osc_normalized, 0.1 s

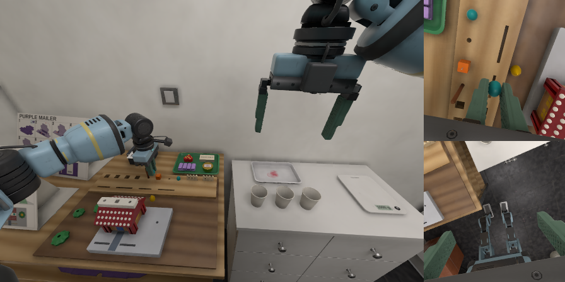R 426 -72 441, 0 0 -100, 0 -100 0, 110. L 551 356 132, 1 0 -100, -99 -15 -2, 17. Base. Camera 141 19 580, 82 18 -54, 21 -98 0

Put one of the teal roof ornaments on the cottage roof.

[0.000, 0.000, 0.000, 0.000, 0.000, 0.000, -1.00, -0.117, 0.051, 0.047, 0.000, 0.000, 0.000, 0.82, 0.000, 0.000, 0.000]
